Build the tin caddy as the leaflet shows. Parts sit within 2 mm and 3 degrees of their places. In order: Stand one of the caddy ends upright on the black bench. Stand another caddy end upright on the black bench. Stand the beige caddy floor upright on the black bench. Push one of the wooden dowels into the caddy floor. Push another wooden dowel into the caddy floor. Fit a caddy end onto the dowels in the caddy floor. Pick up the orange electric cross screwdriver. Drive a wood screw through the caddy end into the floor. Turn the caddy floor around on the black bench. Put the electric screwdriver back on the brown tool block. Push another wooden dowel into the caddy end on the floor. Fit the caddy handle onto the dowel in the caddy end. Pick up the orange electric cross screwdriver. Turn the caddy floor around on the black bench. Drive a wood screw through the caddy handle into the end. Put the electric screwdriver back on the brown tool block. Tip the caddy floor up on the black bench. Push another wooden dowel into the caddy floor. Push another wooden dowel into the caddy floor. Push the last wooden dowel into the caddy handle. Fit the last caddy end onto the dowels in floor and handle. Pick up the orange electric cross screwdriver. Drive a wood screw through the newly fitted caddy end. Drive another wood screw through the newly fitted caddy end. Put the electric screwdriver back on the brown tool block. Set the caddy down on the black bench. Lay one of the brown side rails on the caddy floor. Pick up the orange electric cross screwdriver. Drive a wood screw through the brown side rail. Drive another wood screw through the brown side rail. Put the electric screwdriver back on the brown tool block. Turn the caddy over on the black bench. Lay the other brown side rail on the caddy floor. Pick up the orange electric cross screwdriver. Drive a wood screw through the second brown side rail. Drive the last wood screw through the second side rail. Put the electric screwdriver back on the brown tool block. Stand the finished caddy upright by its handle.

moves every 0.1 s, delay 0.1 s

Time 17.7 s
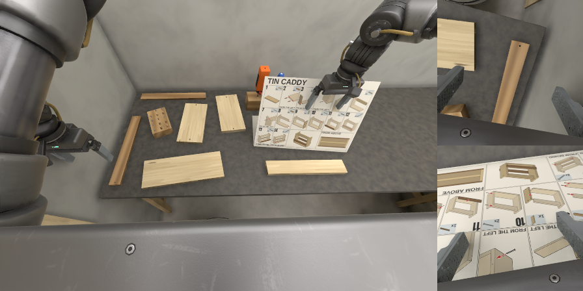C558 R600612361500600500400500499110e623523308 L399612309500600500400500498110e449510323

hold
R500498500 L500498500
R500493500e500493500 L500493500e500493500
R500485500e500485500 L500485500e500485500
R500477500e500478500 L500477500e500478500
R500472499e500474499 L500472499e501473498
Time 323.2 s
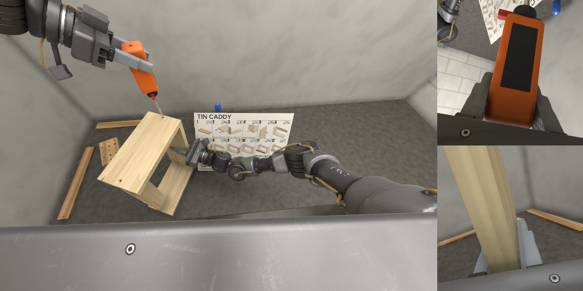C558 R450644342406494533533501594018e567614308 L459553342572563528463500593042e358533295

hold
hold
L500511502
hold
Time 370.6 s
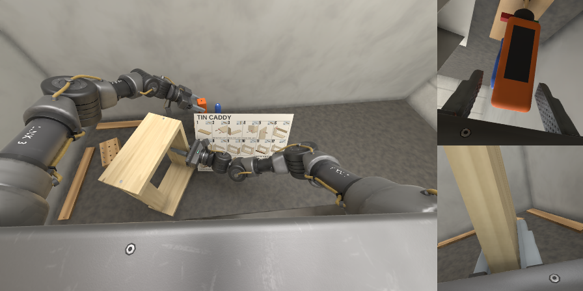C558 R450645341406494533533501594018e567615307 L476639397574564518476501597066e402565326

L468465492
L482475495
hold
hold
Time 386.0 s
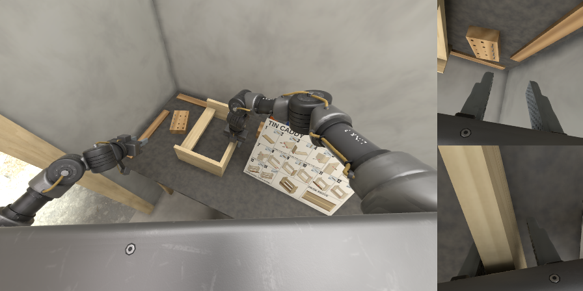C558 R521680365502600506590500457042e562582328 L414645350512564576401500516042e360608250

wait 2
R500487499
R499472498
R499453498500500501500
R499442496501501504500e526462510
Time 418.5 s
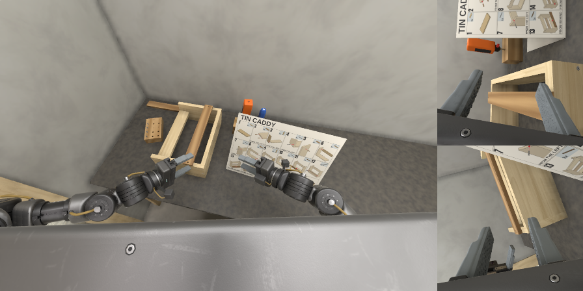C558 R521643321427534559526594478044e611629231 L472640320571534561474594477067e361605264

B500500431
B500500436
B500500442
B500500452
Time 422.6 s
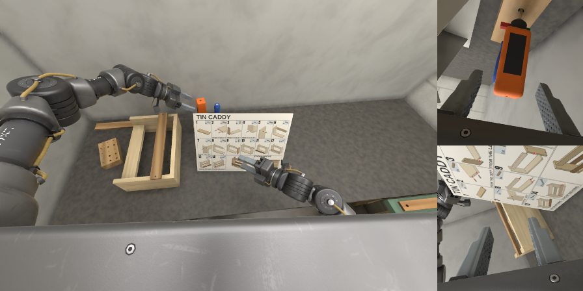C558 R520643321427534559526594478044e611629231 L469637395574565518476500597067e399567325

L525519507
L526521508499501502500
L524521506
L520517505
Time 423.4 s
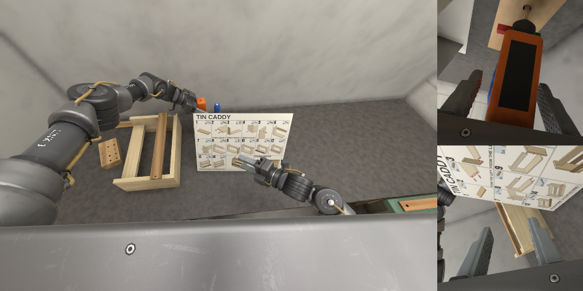C558 R520643321427534559526594478044e611629231 L484649399573566516478502597067e421575328

L500500500
hold
L499500500500500500460
L500500500500500500460
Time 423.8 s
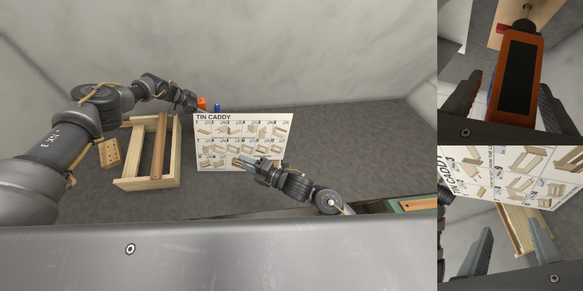C558 R521643321427534559526594478044e611629231 L484649399573566516478502597067e421575328

L500500500500500500460
hold
L500500500500500500460
L500500500500500500460
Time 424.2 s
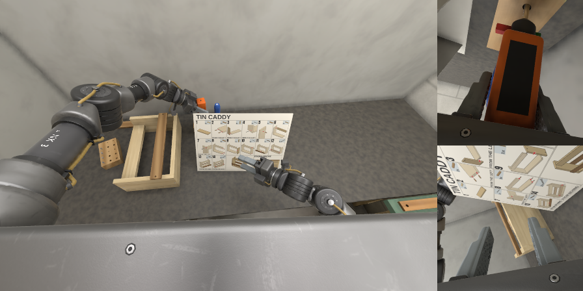C558 R520643321427534559526594478044e611629231 L484650399573566516478502597042e421575328

L500500500500500500490
L500500500500500500490
L500500500500500500490
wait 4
L500491500
L500481500
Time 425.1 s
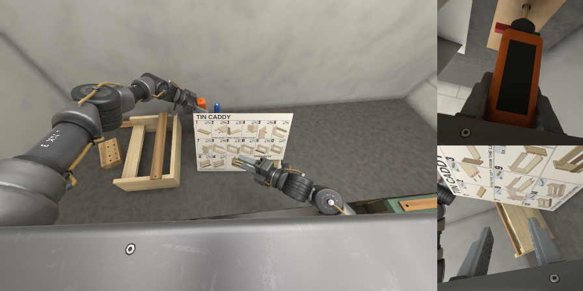C558 R520643321427534559526594478044e611629231 L484649399573566516478502597042e420575328

L501466500
L500457500
L498453499
L492455497
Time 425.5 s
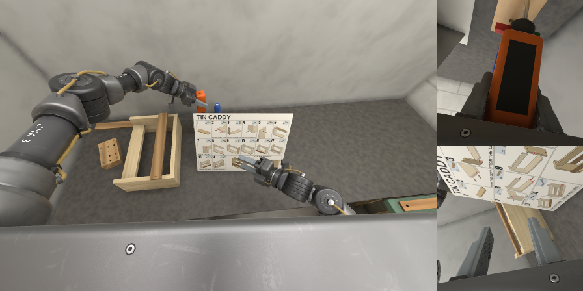C558 R520643321427534559526594478044e611629231 L484634399573566516477502597042e413565329

L476462490500499500500e460473493
L458467484500496500500e443476483
L445472479500489499500e429484472
L440474477500482499500e426489462
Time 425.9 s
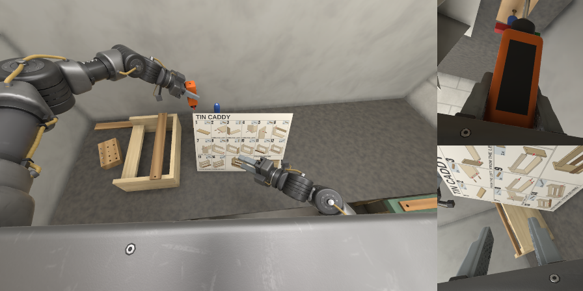C558 R520643321427534559526594478044e611629231 L470620394572567521471501596042e392556323

L438476478500474500500e429493456
L438477479501469500500e436494452
L438481479501466500500e444494450
L436486478500465500500e453494452
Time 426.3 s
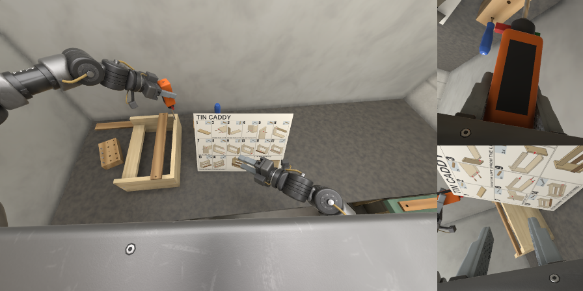C558 R521643321427534559526594478044e611629231 L445612386557566549435500576042e366554305

L434492478500464500500e462497455
L433499477501464500500e469498458
L433508476501464500500
L433513476500464500500
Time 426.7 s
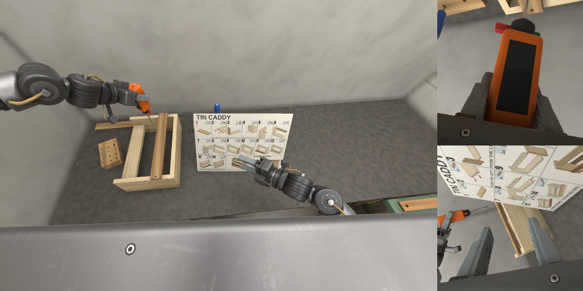C558 R521643321427534559526594478044e611629231 L418611377527565571406500535042e352553288

L433517475500464500500
L433519475500463500500
L433520474500463501500e494503488
L433519473500464501500e497500494
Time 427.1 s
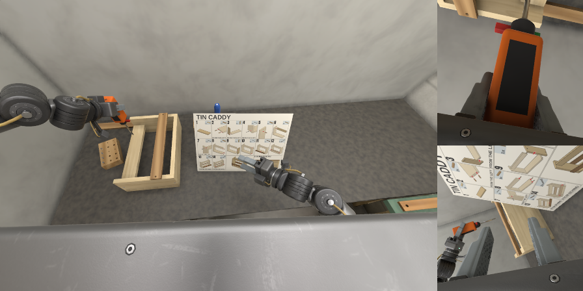C558 R521643321427534559526594478044e611629231 L391618367489565575401501485042e347555279

L434519472500466501500e498501496
L434520472500469501500e497501495
L436521473500477500500
L440522474499485500500
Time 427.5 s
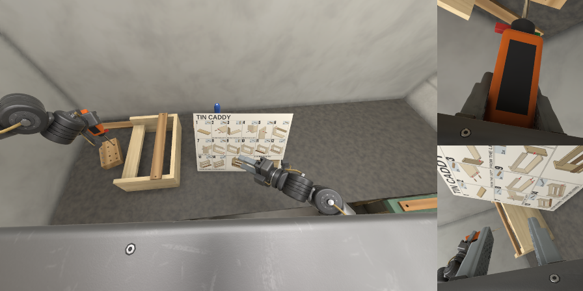C558 R520643321427534559526594478044e611629231 L364625357459564565415501447042e345555273

L452524478499493500500
L468524485
L484522492
L496516498
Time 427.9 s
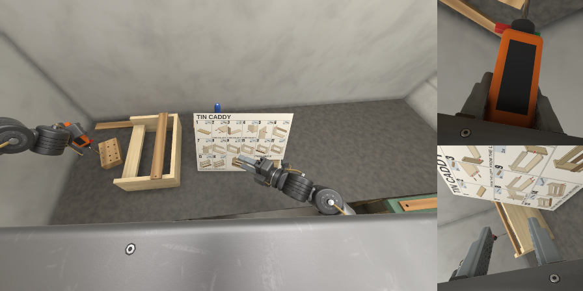C558 R521643321427534559526594478044e611629231 L350635351455565562419500441042e342557263

L501509500
L502503500
hold
hold
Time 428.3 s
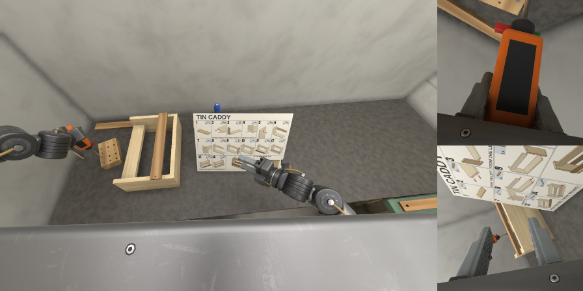C558 R521643321427534559526594478044e611629231 L350637351456565562419500441042e341558263

hold
hold
hold
hold
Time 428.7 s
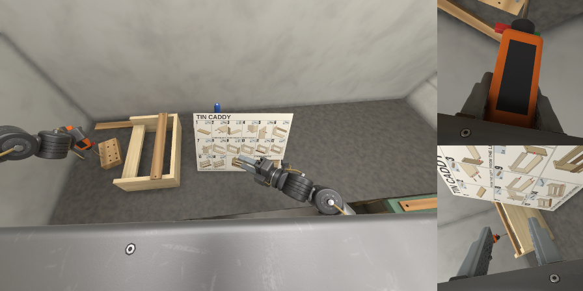C558 R521643321427534559526594478044e611629231 L350637351456565562419500442042e341558263

hold
L501499500
L501499501
hold
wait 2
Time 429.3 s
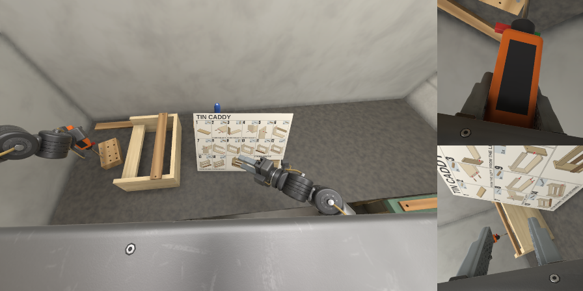C558 R521643321427534559526594478044e611629231 L350637351456565562419500442042e342558264

L500500500
L499502500
L499504500
L499505500
L500505500
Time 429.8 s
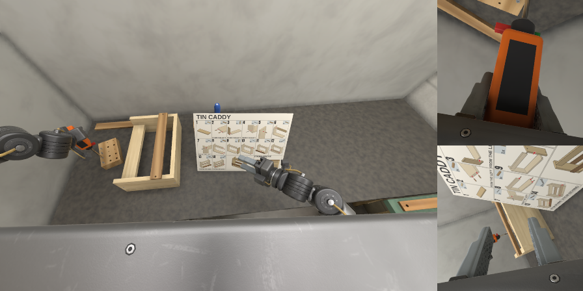C558 R521643321427534559526594478044e611629231 L349638351456565562419500442042e342559264

L500504499
hold
hold
hold
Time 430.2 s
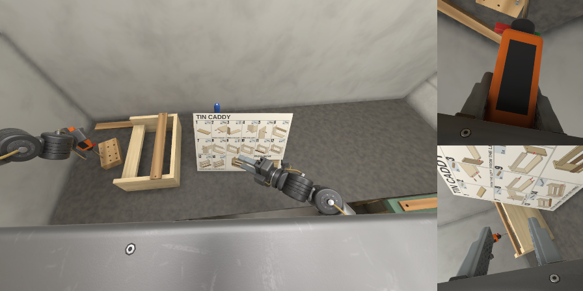C558 R520643321427534559526594478044e611629231 L349639351455565562419500441042e342559264

L500502500500500500500
hold
hold
hold
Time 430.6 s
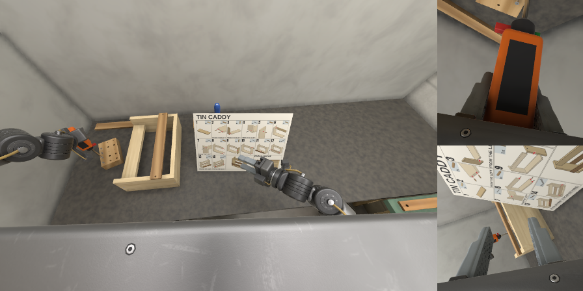C558 R520643321427534559526594478044e611629231 L349639351455564562419500441042e342559264

hold
hold
hold
hold
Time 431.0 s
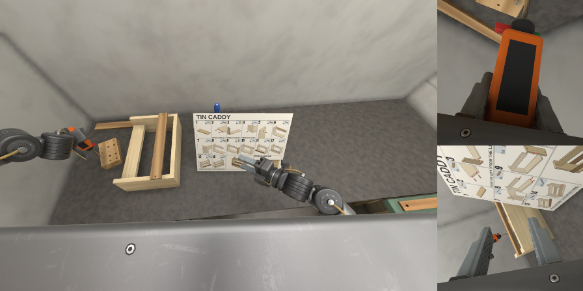C558 R520643321427534559526594478044e611629231 L349639351455564562419500441042e342559264

hold
hold
hold
hold
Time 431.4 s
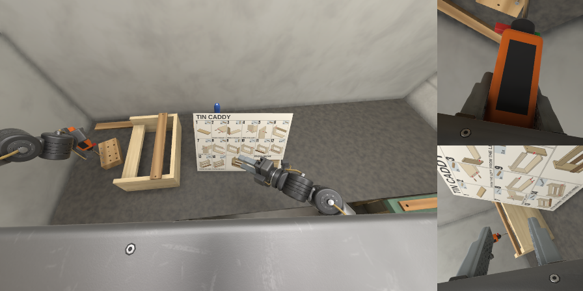C558 R520643321427534559526594478044e611629231 L349639351455564562419500441042e342559264

L500501500
L500500500
L500497500
L500490500
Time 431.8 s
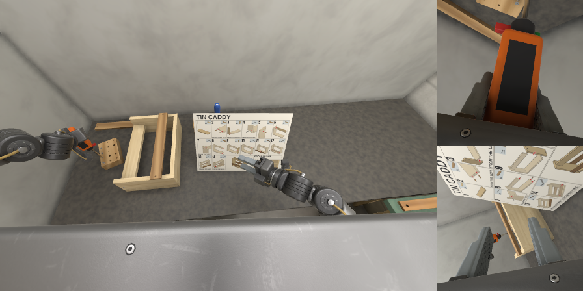C558 R520643321427534559526594478044e611629231 L349639351455565562419500441042e342559264

L500482501
L501473501
L505468503500501500500
L519469513500505500500
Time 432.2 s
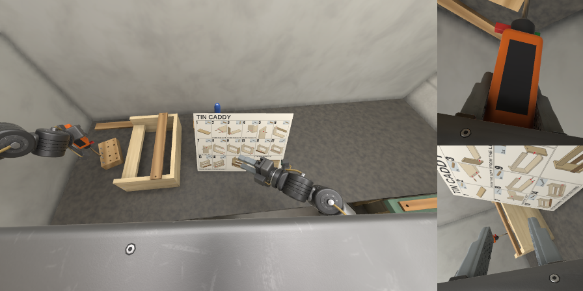C558 R521643321427534559526594478044e611629231 L350632351456565562419500442042e341556262

L533474524500510500500e506492521
L546479534500513500500e509494532
L551480538500514501500e512497536
L555481539500515500500e515496538
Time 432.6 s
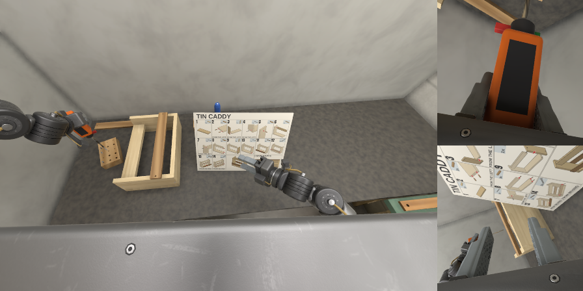C558 R521642321427534559526594478044e611629231 L363622361465565568412500453042e345554273

L554481537501516500500
L553480537501516500500
L555480537500516500500
L555481537500516500500e521493535
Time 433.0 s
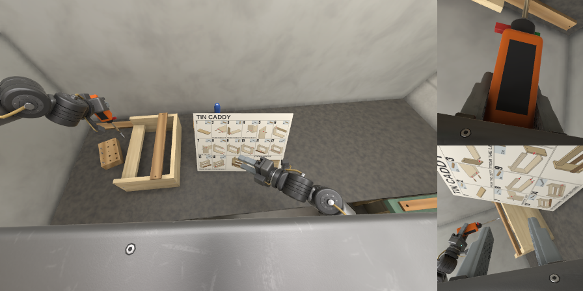C558 R521643321427534559526594478044e611629231 L385615376480564574404500474042e352553288

L555480538500516500500e522492535
L555479537500516500500e526492533
L554480536501516500500e525493531
L553480535501515500500e527493531
